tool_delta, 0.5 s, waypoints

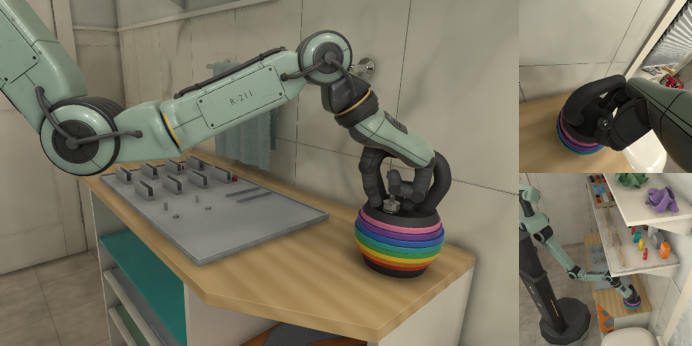R 223 209 550, 6 98 21, 97 0 -26, 16, tips 19 32 149, 20 81 150, 8 52 89, -13 48 80. Base. Camera 345, 0 29 96, 100 -1 0

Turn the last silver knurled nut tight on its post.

R499501500500500500501t500500500i500500501m500500500r500500499 B500500500
